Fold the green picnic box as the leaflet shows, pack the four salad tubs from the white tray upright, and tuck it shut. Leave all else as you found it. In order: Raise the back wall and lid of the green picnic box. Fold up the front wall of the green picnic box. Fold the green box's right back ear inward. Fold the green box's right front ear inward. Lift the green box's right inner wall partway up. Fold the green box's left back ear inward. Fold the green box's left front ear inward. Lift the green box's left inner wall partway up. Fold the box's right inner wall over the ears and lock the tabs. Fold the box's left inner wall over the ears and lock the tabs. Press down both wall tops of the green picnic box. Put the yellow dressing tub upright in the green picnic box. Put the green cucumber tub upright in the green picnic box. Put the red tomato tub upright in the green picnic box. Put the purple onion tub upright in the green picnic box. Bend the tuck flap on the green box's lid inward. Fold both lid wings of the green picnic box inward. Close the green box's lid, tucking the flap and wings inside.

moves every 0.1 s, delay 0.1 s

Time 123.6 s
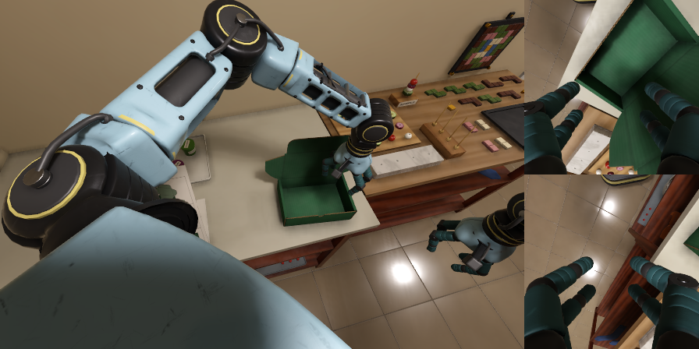C555 R613633287499600500434500575039t518473631i519528632m481528631r481473631e620556213 L560635337502600505426498568072t519544631i519457631m481456631r481543631e492544336 E541556

L436518484509472495500e453510515
L434519482510470494500e449518513
L432519482510470494500e448523510
L431518483509470495500e447527505
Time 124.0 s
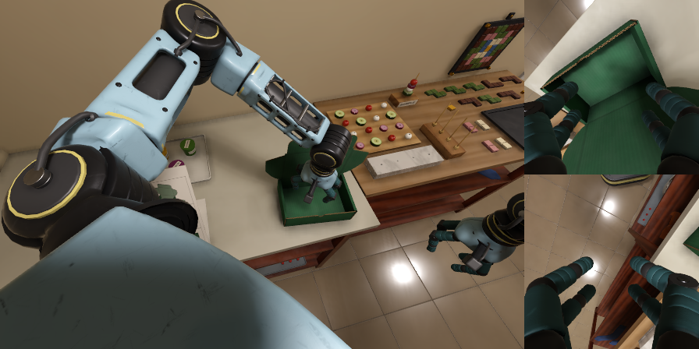C555 R613633287500600500434500575039t518473631i519528632m481528631r481473631e620556214 L539641332505598517409498541073t519545631i519456631m481455631r481545631e477546342 E541556

L429518485507471496500e443530500
L426518487506473498500e440529495
L424518490504474499500e436527488
L423517494502476500500e431521481
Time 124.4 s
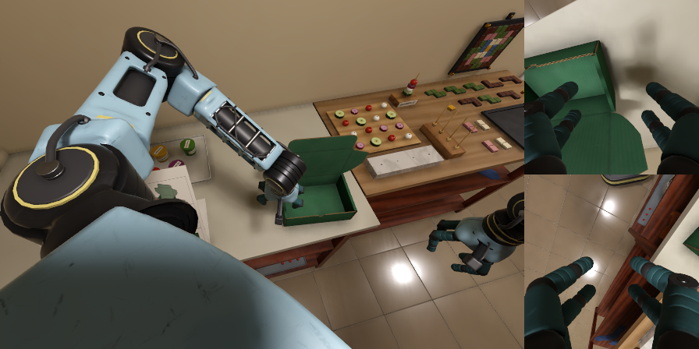C555 R613633287500600500434500575039t518473631i519528632m481528631r481473631e620556214 L515648328502596526400500508073t519545631i519455631m481455631r481545631e457555342 E541556

L428515506501478500500e433511476
L435513520501481500500
L446509540501485501500
L456507557500489501500
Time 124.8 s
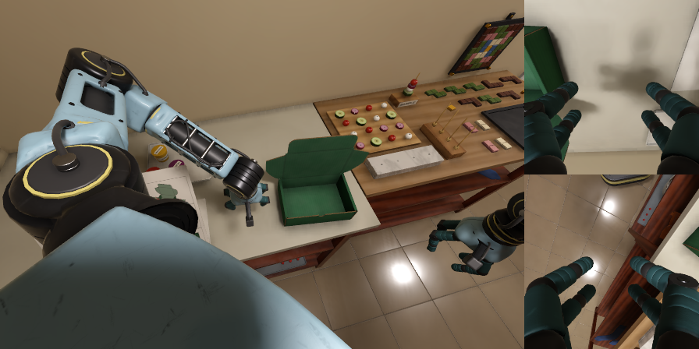C555 R614633287500600500434500575039t518473631i519528632m481528631r481473631e621556214 L492653331496596527401501483073t519545631i519455631m481455631r481545631e434560335 E541556

L465504573500491501500
L471502582500493500500
L474500586501494500500
L474500586501494500500
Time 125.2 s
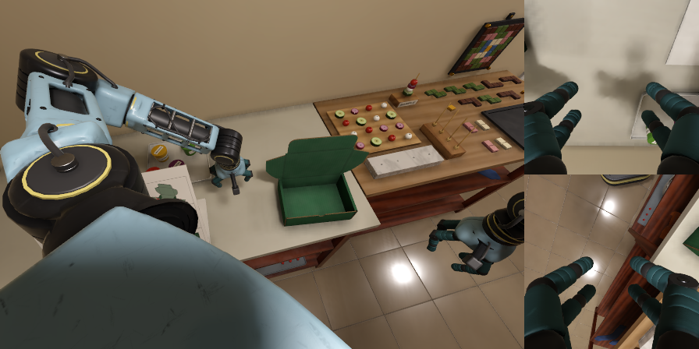C555 R614633287500600500434500575039t518473631i519528632m481528631r481473631e620556214 L480655355493596526404500473073t519545631i519455631m481455631r481545631e423557329 E541556

L472500585501494500500
L468500581501494500500e517500512
L458500571501495500500
L447501558502495500500
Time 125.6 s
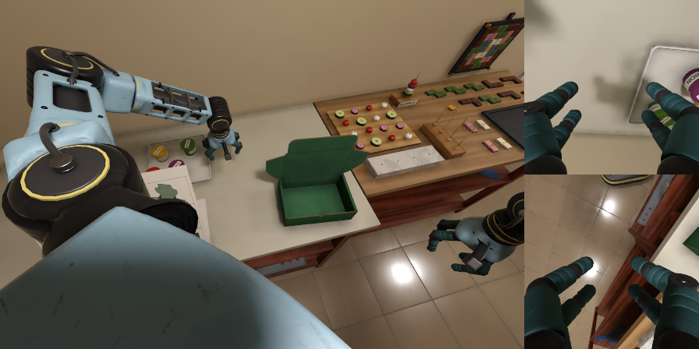C556 R614633287500600500434500575039t518473631i519528632m481528631r481473631e620556214 L469656383491596525406499466073t519545631i519455631m481455631r481545631e426557330 E541556

L434502539502495500500
L423504522502496500500
L417504507501497500500
L415505498501497501500
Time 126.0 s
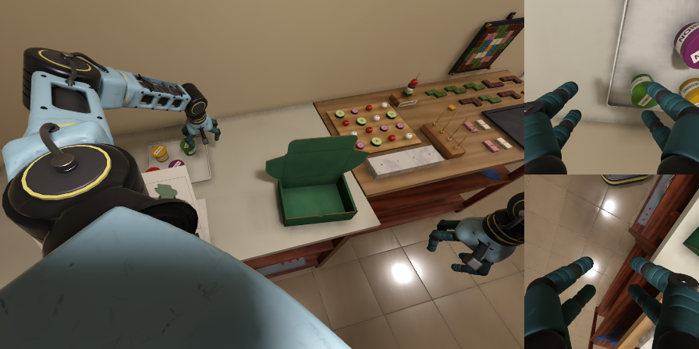C556 R613633287500600500434500575039t518473631i519528632m481528631r481473631e620556213 L447657396490596525408500461073t519545631i519455631m481455631r481545631e425557329 E541556

L416505492501497501500
L419507491500497501500
L429510491500498500500
L441513493
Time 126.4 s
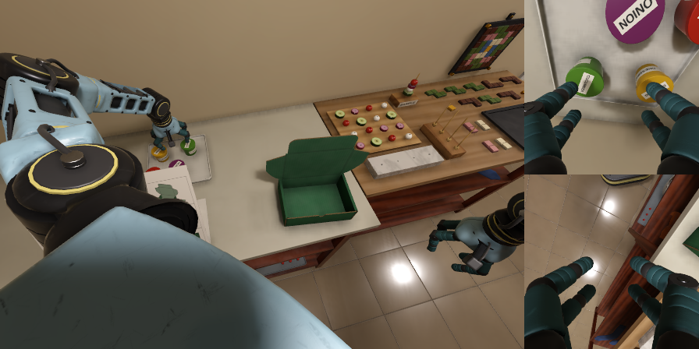C555 R614633287500600500434500575039t518473631i519528632m481528631r481473631e621556214 L419659395489596525409500458073t519545631i519455631m481455631r481545631e418556324 E541556

L458513494
L472511496
L485506497
hold
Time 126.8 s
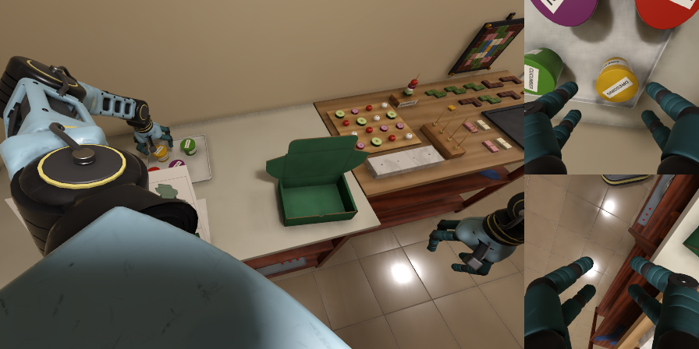C556 R614633287500600500434500575039t518473631i519528632m481528631r481473631e621556214 L405664393489596525409500458073t519545631i519455631m481455631r481545631e418558324 E541556

hold
hold
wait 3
L501498498
L502498498
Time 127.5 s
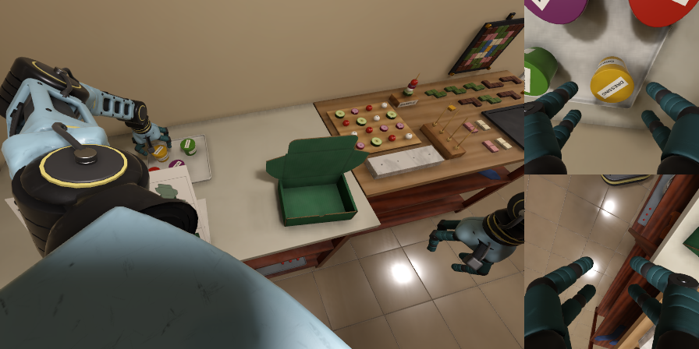C556 R614633287500600500434500575039t518473631i519528632m481528631r481473631e621556214 L404664393489596525409500458073t519545631i519455631m481455631r481545631e419558324 E541556

hold
hold
hold
L500504498t500494500i500505500m500505500r500494500
L499510498
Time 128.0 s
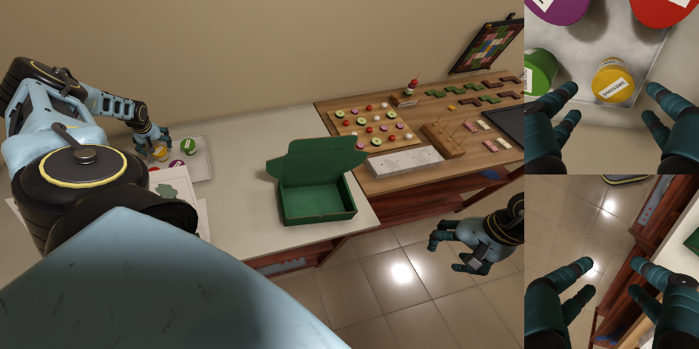C555 R614633287500600500434500575039t518473631i519528632m481528631r481473631e621556214 L404664393489596525409500458073t519545631i519455631m481455631r481545631e419558324 E541556

L499519497t500494500m500505500
L500525498t500494500i500505500m500505500r500495500
L500525498t500495500i500505500m500505500r500495500
L500519499t500495500i500505500m500505500r500495500
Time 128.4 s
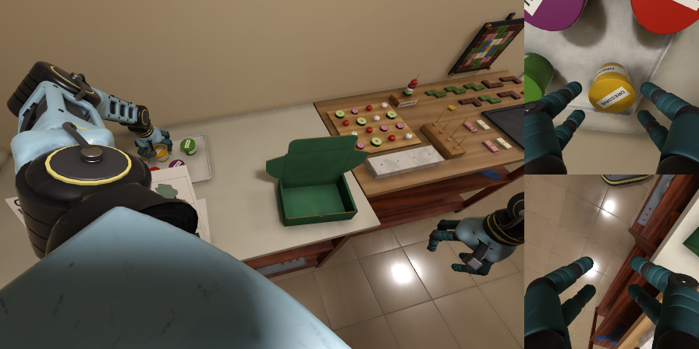C555 R614633287500600500434500575039t518473631i519528632m481528631r481473631e621556214 L404670393489596525409500458062t519538631i519460631m481460631r481539631e422562327 E541556

L500511498t500495500i500505500m500505500r500495500
Lt500495500i500505500m500505500r500495500
Lt500495500i500505500m500505500r500495500
Lt500495500i500505500m500505500r500495500
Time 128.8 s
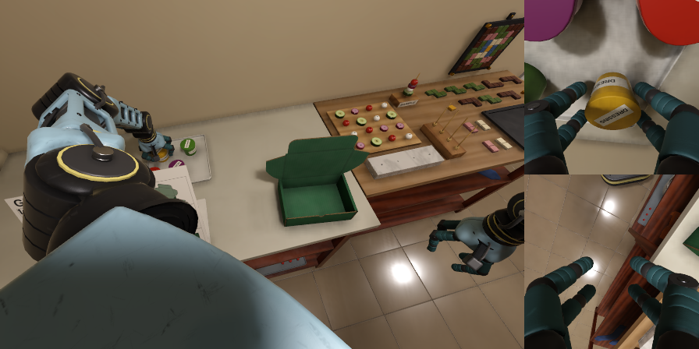C556 R614633287500600500434500575039t518473631i519528632m481528631r481473631e621556213 L404675393489596525409500458050t519532631i519466631m481466631r481534631e425567328 E541556

Lt500495500i500505500m500505500r500495500
Lt500496500i500505500m500505500r500499500
Lt500496500i500506500m500499500r500501500
Lt500501500i500506500
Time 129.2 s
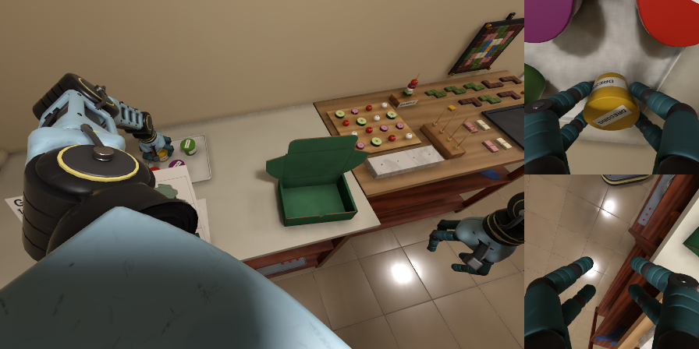C556 R614633287500600500434500575039t518473631i519528632m481528631r481473631e621556214 L404675393489596525409500458039t519527631i519471631m481469631r481530631e425567328 E541556

Lt500498499i500504499m500505499r500495499
Lt500492498i500512496m500515497r500486497
Lt500485496i500520493m500522494r500478494
Lt500483495i500524491m500525493r500475493
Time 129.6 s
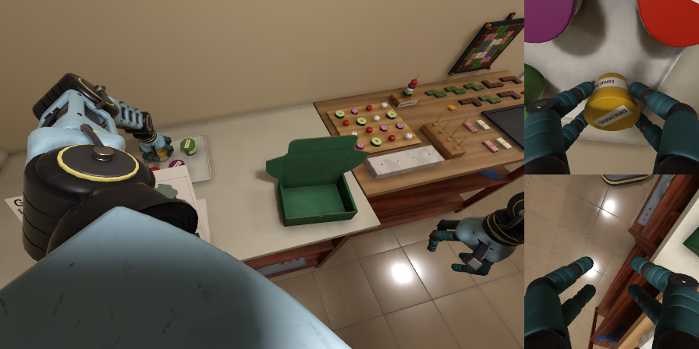C556 R614633287500600500434500575039t518473631i519528632m481528631r481473631e621556214 L404675393489596525409500458036t519526631i519474631m481471631r481530631e425567328 E541556

L500495499
L500490499
L500478499
L500465498
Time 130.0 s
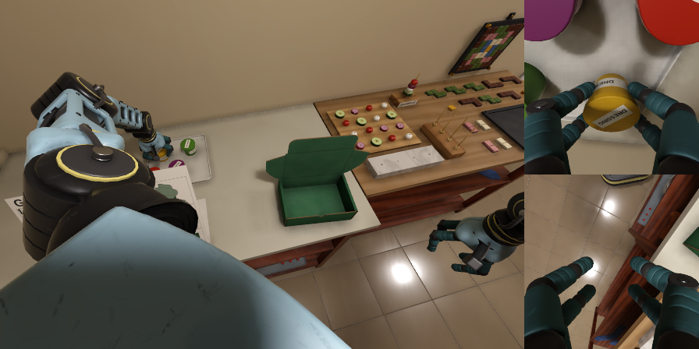C556 R614633287500600500434500575039t518473631i519528632m481528631r481473631e621556213 L404674393489596525409500458033t519524630i519475631m481472631r481528630e425566327 E541556

L503456498
L507455498
L517462500
L531473502501501500500
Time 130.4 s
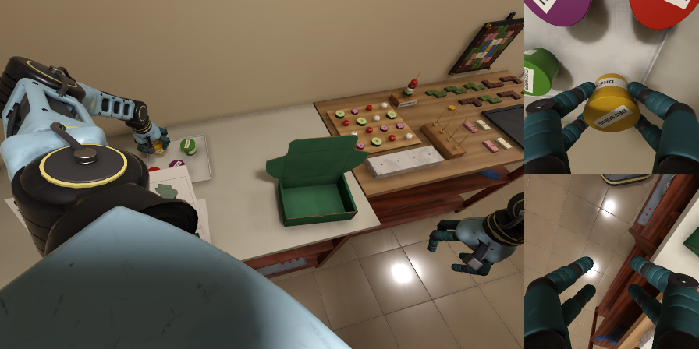C556 R614633287500600499434500575039t518473631i519528632m481528631r481473631e621556213 L405662393488596525409500458033t519524630i519475631m481472631r481528630e417557323 E541556

L549484504
L566491506500502500500
L579494507500502500500
L586495507500503500500
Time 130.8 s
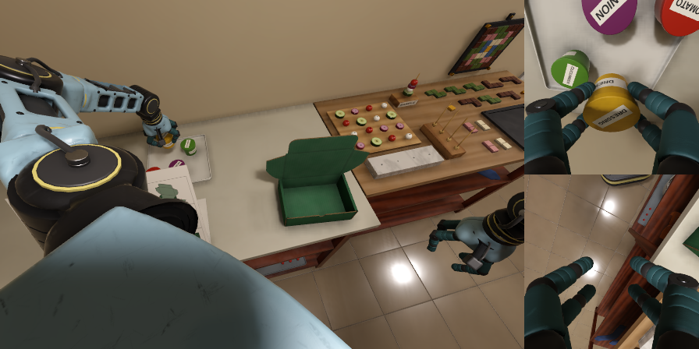C555 R614633287500600500434500575039t518473631i519528632m481528631r481473631e621556214 L419655394489596525409500459033t519524630i519475631m481472631r481528630e415554321 E541556

L588495503500503500500
L588495495500503500500
L583495483500504499500e523502518
L575495467500505499500e516501511
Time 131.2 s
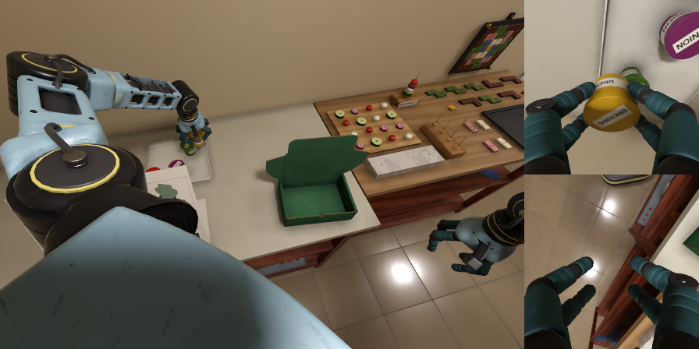C556 R614633287500600499434500575039t518473631i519528632m481528631r481473631e620556213 L448654396489596525408499462033t519524630i519475631m481472631r481528630e422557327 E541556

L562496450501505499500e506498505
L549497432500506500500
L537497421500506499500
L529497414500506499500
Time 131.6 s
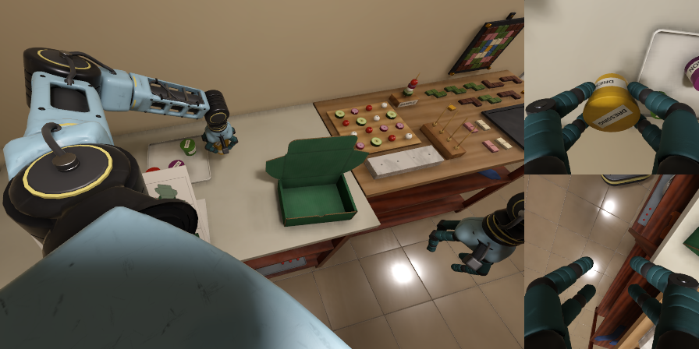C556 R613633287500600499434500575039t518473631i519528632m481528631r481473631e620556213 L470653382491596527406500467033t519524630i519475631m481472631r481528630e425556329 E541556

L525498411499506499500
L524498411499506500500
L526499415499506500500
L531498423499506500500
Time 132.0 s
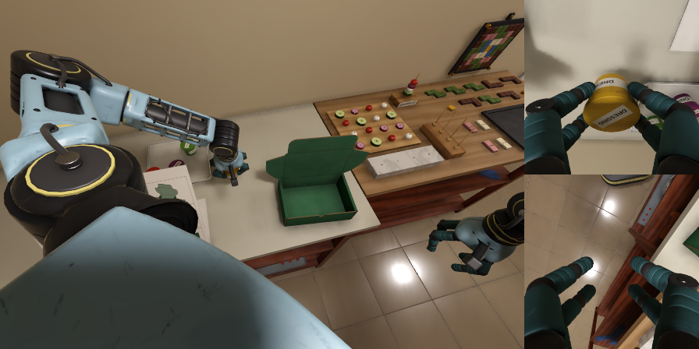C555 R614633287500600500434500575039t518473631i519528632m481528631r481473631e621556214 L481652354493596528403500474033t519524630i519475631m481472631r481528630e422557328 E541556

L539499438499506500500
L547499457499506500500e548516525
L558499479499506500500
L569498500499507500500
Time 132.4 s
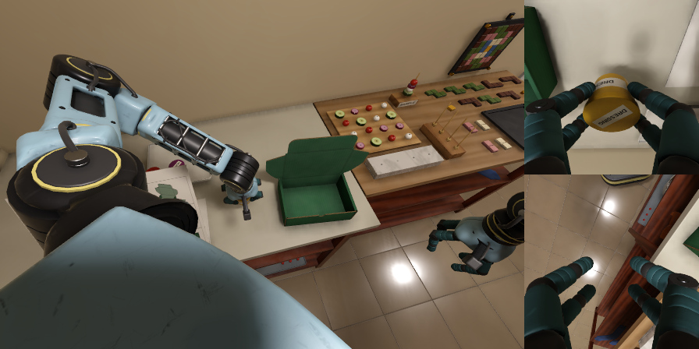C555 R614633287500600500434500575039t518473631i519528632m481528631r481473631e620556214 L493652332495596528402500481033t519524630i519475631m481472631r481528630e432562333 E541556

L578498514499507500500
L583498523500507500500
L583498525500507499500e570505507
L581499526500506499500
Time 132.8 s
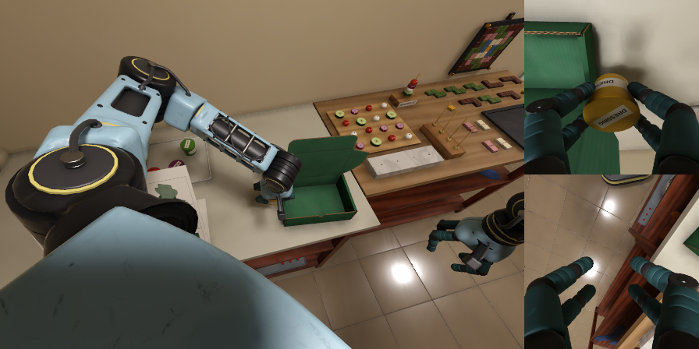C556 R613633287500600500434500575039t518473631i519528632m481528631r481473631e620556214 L518652335496596528401499488033t519524630i519475631m481472631r481528630e454566340 E541556

L577501526500505498500
L572504526
L563507524
L552512520
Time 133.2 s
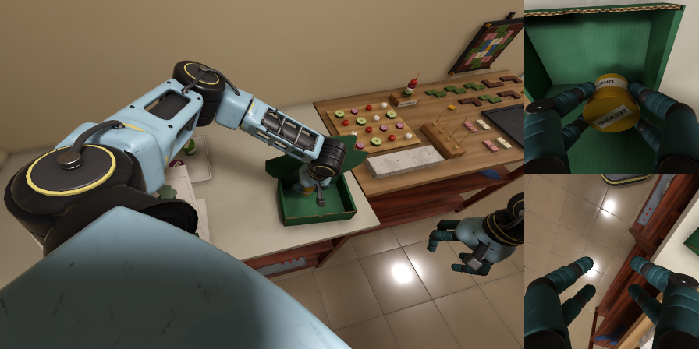C555 R613633287500600500434500575039t518473631i519528632m481528631r481473631e620556214 L544653344498596527400499494033t519524630i519475631m481473631r481528630e476568339 E541556

L537521515501501499500
L523532511
L510541507
L502544505e518522480
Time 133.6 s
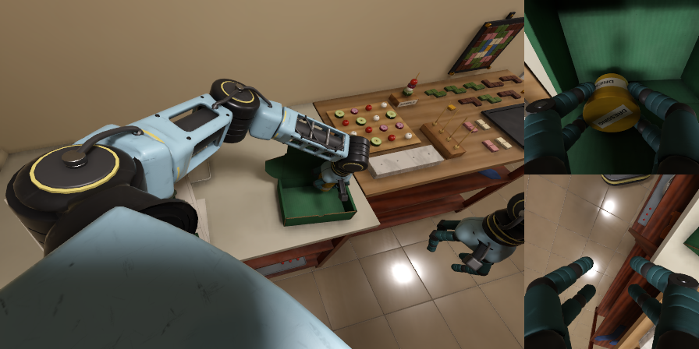C555 R613633287500600500434500575039t518473631i519528632m481528631r481473631e620556213 L559659350498596527400499495033t519524630i519475631m481473631r481528630e491574333 E541556

L498540504
L497530504
L496519503
L496510501
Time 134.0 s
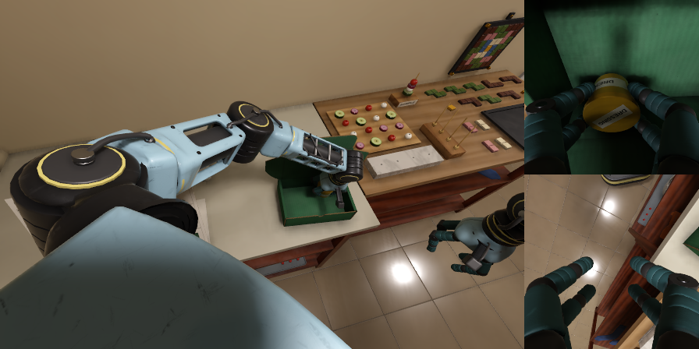C555 R613633287500600500434500575039t518473631i519528632m481528631r481473631e620556213 L561673352498596527400500495033t519524630i519475631m481473631r481528630e496580327 E541556

hold
hold
hold
hold
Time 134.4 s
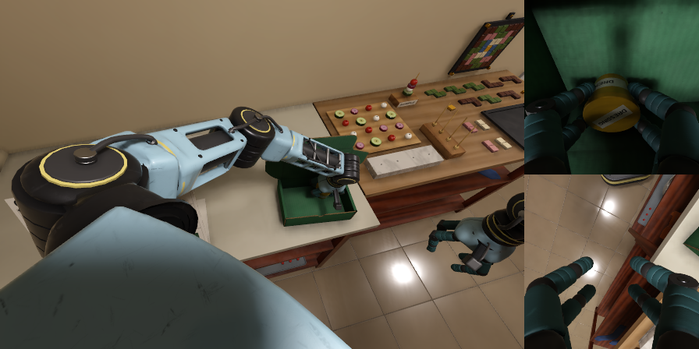C555 R613633287500600500434500575039t518473631i519528632m481528631r481473631e620556214 L560676352499596528400500495033t519524630i519475631m481473631r481528630e497582326 E541556

hold
L498500500
L497500501
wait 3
Lt499490497i501515495m501515496r501485496
L498498500t500498499i500504499m500504499r500496499
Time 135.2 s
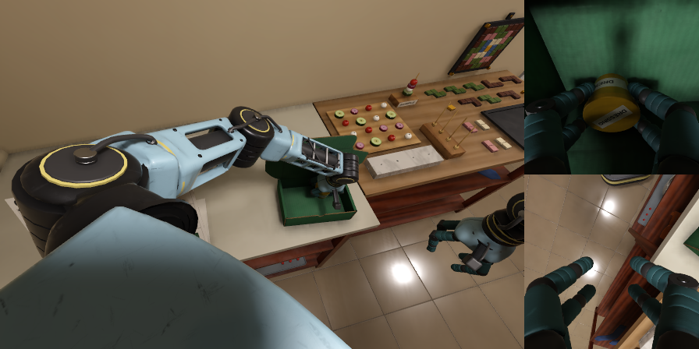C555 R613633287500600500434500575039t518473631i519528632m481528631r481473631e620556214 L560676352499596528400500495033t519524630i519475631m481472631r481528630e496582326 E541556

L498497500t500502500i500499500m500499500r500502500
L498493500t500504500i500497500m500497500r500504500
L499484499t500507500i500493500m500494500r500506500
L498474498t500520500i500479500m500481500r500518500
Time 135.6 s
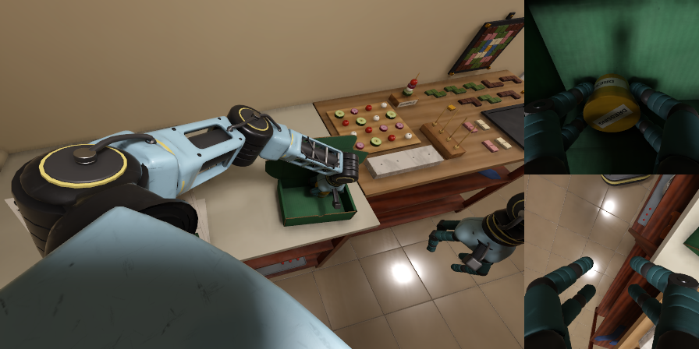C556 R613633287500600500434500575039t518473631i519528632m481528631r481473631e620556213 L560675352499596528400500495039t519528630i519472631m481470631r481531631e496582326 E541556

L495465497t499517501i500482500m500483500r500517500
L488460493i500488500m500490500r500510500
L475463487t499503500m500498500r500502500e472478522
L460470479e462478523
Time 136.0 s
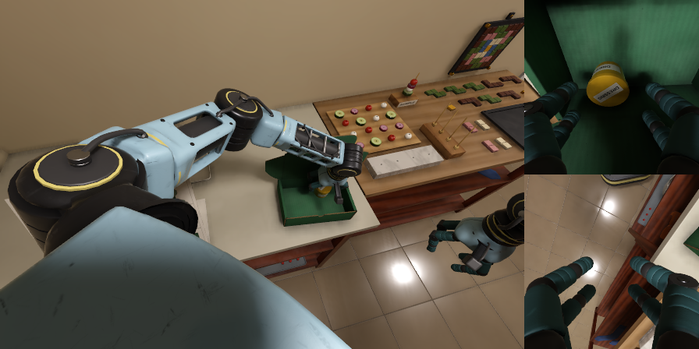C555 R613633287499600500434500575039t518473631i519528632m481528631r481473631e620556214 L558663351499596528400501495074t519545631i519455631m481454631r481546631e491576332 E541556

L442479472499498501500
L427485468499497501500
L417490467500496501500
L413493468500495501500
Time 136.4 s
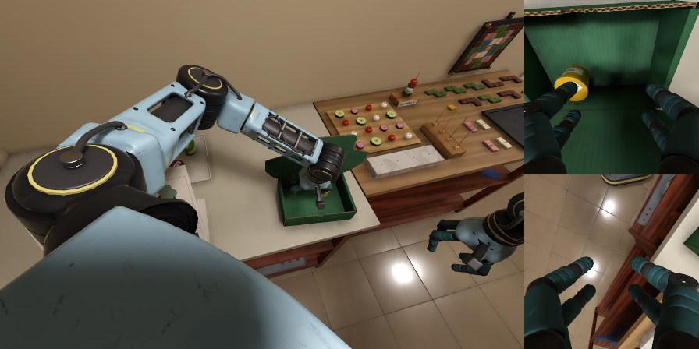C556 R613633287499600500434500575039t518473631i519528632m481528631r481473631e620556213 L539656342499596528400501494074t518545631i519455631m481455631r481545631e474569339 E541556

L411496468500494501500e432491498
L411497470500493501500e431489492
L415498478500493501500e431486486
L422498489500493501500
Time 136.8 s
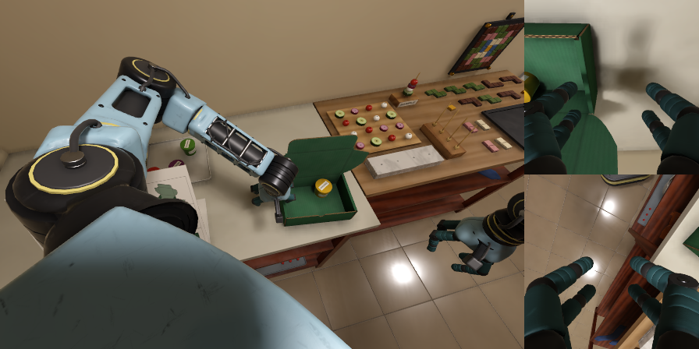C555 R613633287500600500434500575039t518473631i519528632m481528631r481473631e620556214 L510654332498596529401501487074t518545631i519455631m481455631r481545631e451566339 E541556

L432499509500493501500
L443500529500494502500
L455501552500494502500
L465501570500495501500
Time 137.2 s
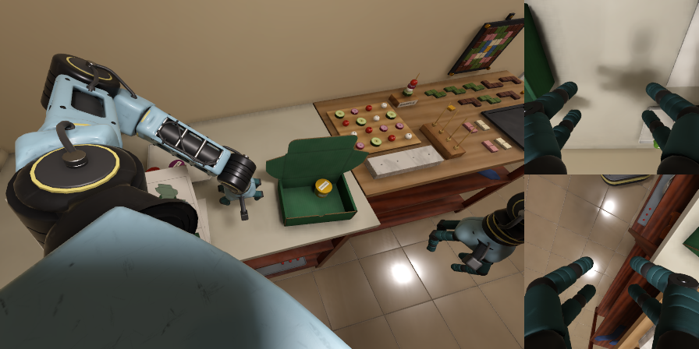C555 R614633287500600500434500575039t518473631i519528632m481528631r481473631e621556214 L488654337495596529402501480074t518545631i519455631m481455631r481545631e429561332 E541556

L471500582500495500500
L474500587500495500500
L474499589501495500500
L475499588501495500500
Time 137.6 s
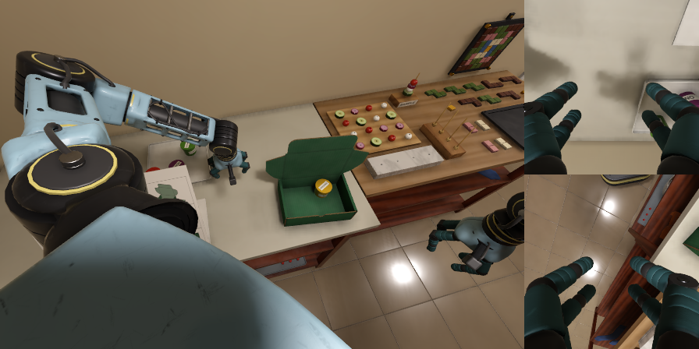C555 R614633287500600500434500575039t518473631i519528632m481528631r481473631e620556214 L477655364492596527403500474074t518545631i519455631m481455631r481545631e423557328 E541556

L473499585501495500500
L470500578501495500500e524504515
L460502563501495500500
L449504547502496500500
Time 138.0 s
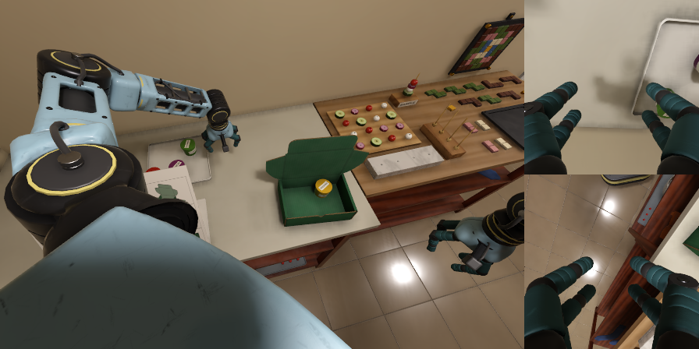C556 R614633287500600500434500575039t518473631i519528632m481528631r481473631e620556214 L467656392491596526405500469074t518545631i519455631m481455631r481545631e428558331 E541556

L435507529502496500500
L427511514502496501500
L429514504501496501500
L439517499
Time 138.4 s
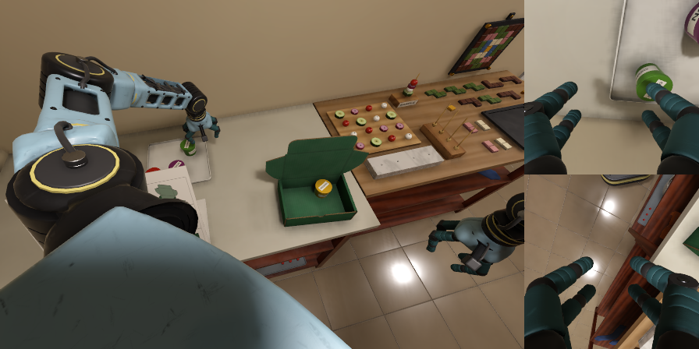C556 R613633287500600500434500575039t518473631i519528632m481528631r481473631e620556213 L446659402490596527407500464074t518545631i519455631m481455631r481545631e428559331 E541556

L456515498
L472512497
L486507497
hold
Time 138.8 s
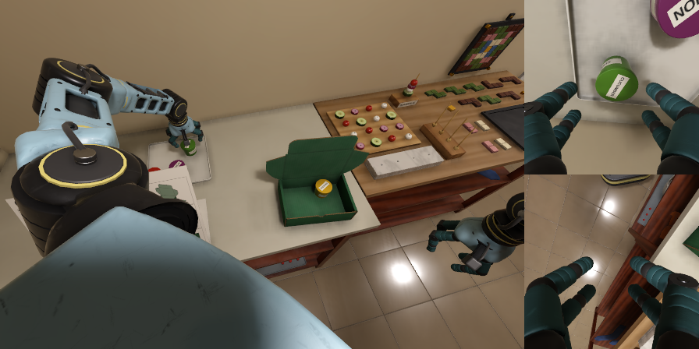C556 R614633287500600500434500575039t518473631i519528632m481528631r481473631e621556214 L432664402489596527407500463074t518545631i519455631m481455631r481545631e426561330 E541556

L498500498
hold
hold
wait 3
L502498497
